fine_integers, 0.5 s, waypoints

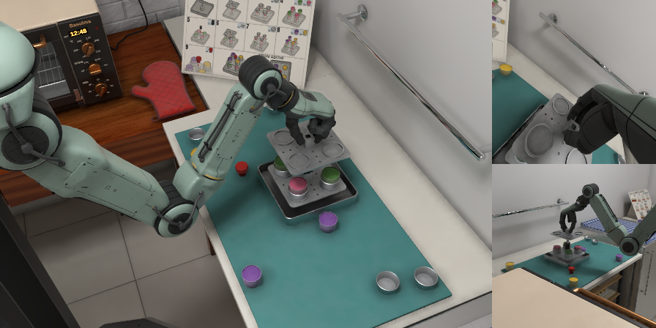R 601 240 996, 0 0 -100, 96 28 0, 18, tips 20 38 148, 30 75 149, 8 75 150, -13 52 67. Camera 385 -657 1866, 5 69 -72, 99 -13 -6
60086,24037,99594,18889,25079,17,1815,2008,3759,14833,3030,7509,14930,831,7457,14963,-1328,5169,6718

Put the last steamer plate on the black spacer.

60149,24048,98686,18556,25313,-2,346,2267,6346,13926,2870,6329,14540,742,6112,14376,-1326,5172,6710
